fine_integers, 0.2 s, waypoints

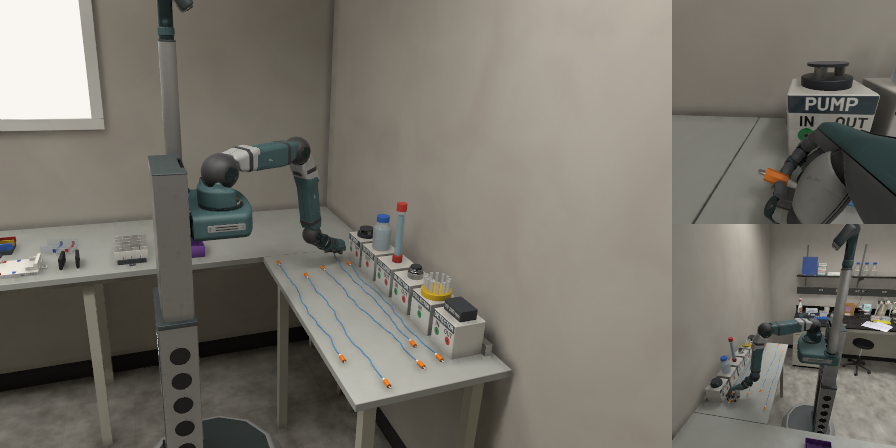R 583 342 27, 14 66 -74, 98 -21 0, 1, tips 19 34 107, 19 56 108, 6 44 66. Camera -190 -1581 897, 35 87 -34, 93 -36 4
58320,34197,2654,-19940,-16190,-7801,91,1888,3381,10675,1851,5586,10822,640,4359,6552

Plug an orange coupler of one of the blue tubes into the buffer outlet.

57777,33762,4141,-19905,-16196,-7798,0,1888,4481,9975,2161,4267,10076,640,4359,6252
